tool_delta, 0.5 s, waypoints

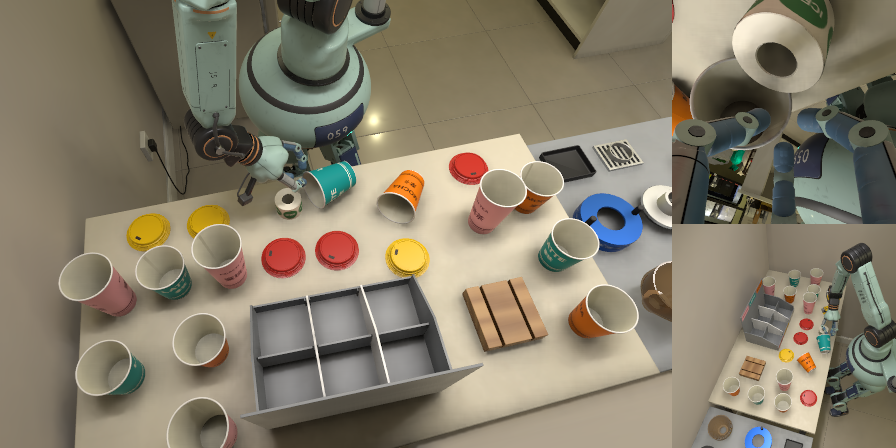R -82 756 541, 50 83 25, -46 2 89, 26, tips 0 -21 147, 18 11 147, -18 10 147. Base. Camera 823, 0 88 48, 100 0 0

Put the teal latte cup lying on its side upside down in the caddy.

R497465466511525492556t500472500i524514500m475514500 B500500500
